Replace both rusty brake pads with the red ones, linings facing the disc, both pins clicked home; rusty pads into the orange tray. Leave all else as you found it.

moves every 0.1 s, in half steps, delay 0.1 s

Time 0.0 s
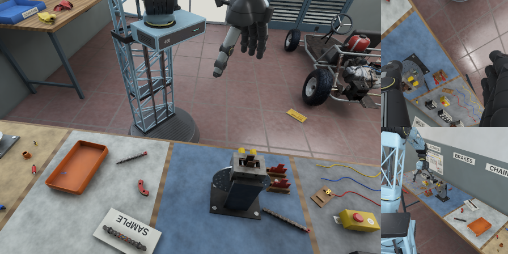C548 R536572387500600500569500573152t500408676i530590678m500590678r470590678e475448470

hold
Ri500503499r500503499
Ri500513494r500513494
Ri500520490r500520490
Ri500528483r500528483
Ri500521485r500521485
Ri500511491r500511491
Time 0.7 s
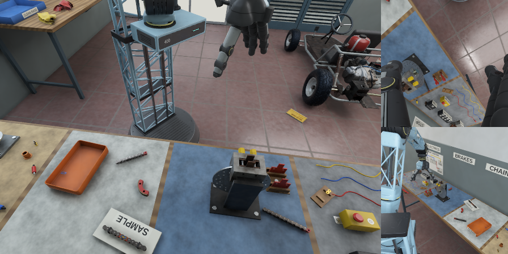C548 R536572387500600500569500573152t500407676i530618663m500590678r470618663e475448470

Ri500505496r500505496
hold
Ri500507494r500507494
R501502498497500500500t500504500m500497500
R503506497494500501500t500507500i500503497m500493500r500503497
R504512493487498503500t500510500m500490500
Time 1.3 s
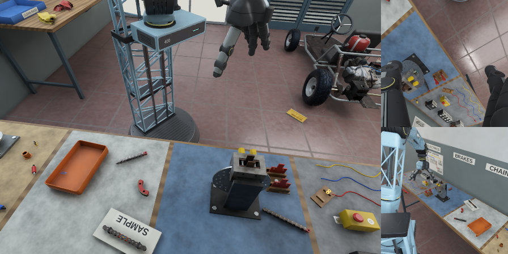C548 R536572387500600499569501573152t500410676i530624658m500588678r470624658e475448470

R506518487481498505500t500510499m500490499
R508526481474498507500t500510499m500490499
R509532479468498510500t500508500m500490500
R511536475464496509500t500506500m500490500
R512536476464496509500t500506500m500489500
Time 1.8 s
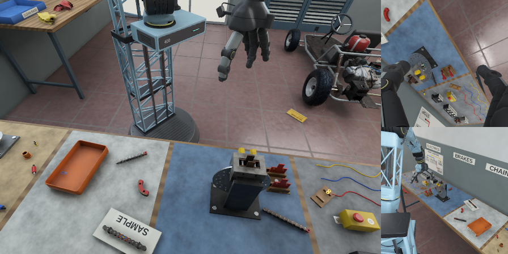C548 R537579382494597478567520572124t500424676i530625657m500571678r470625657e480448472

R511536478464496509500t500507500m500489500
R512534476464496509500t500508500m500489500
R512532476465496507500t500508499m500489500
R511532478468496507500t500508500m500489500
R508532481468496507500t500508500m500488500
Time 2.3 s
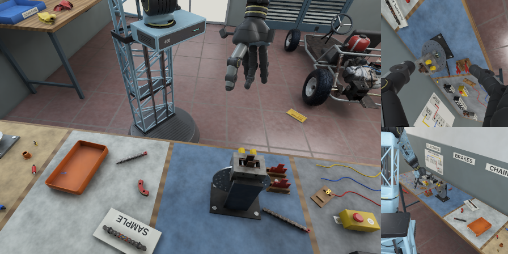C548 R540588375489584447562548563094t500435676i530625657m500553678r470625657e491450472

R509532479468496507500t500509500m500488500
R509532479468496507500t500510500m500495500
R509534476467496509500t500510500m500495500
R511536475464496509500t500509500
R512540473462496508500t500509500
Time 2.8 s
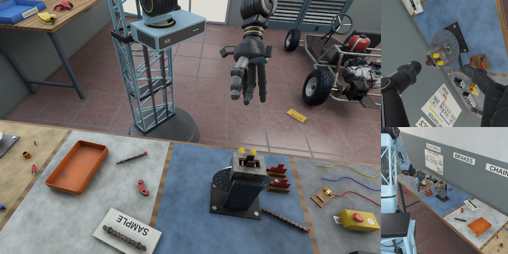C548 R543596369486567427557565550073t500446676i530625657m500543678r470625657e507457469

R512540473462496508500t500505500m500499500
R512538473464496509500t500506499i500498502m500488498r500498502
R512538473464496509500t500501500i500501500m500499500r500501500
R512540473461496509500t500503500
R510540472461496509500t500504500
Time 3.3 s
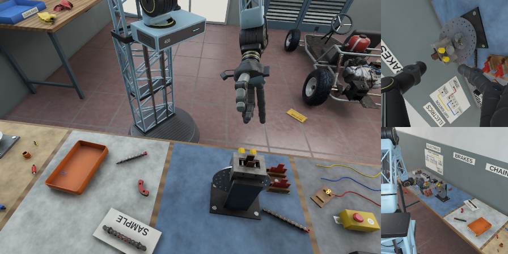C548 R546606361485537408550583525060t500454676i530625657m500538678r470625657e529474459

R510540472464496509500
R509540474464496509500t500502500
R508536475465496507500t500501500m500501500
R508532478471496507500
R506522484479496506500
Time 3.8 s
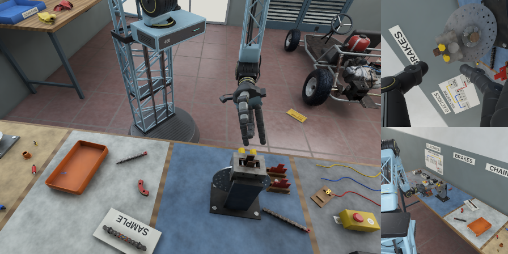C548 R549615354487509401544590502060t500457676i530624657m500540678r470624657e548499451

R504514493486498504500
R500506497
R498502499497500500500
hold
R500500500
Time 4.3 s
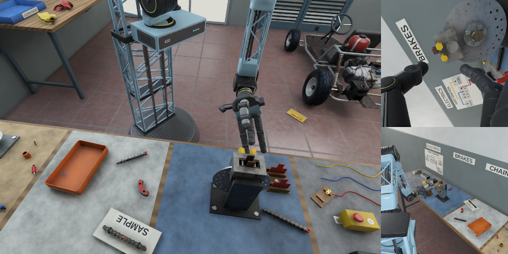C548 R549617353488500401542591495060t500457676i530624657m500540678r470624657e552505449

R501500498t500501500i500500499m500499500r500500499
R500500487t500505500m500496500
R497500472t500508500m500492500
R497500451t500510500m500490500e486508476
R496500436t500503499m500496499e483508470
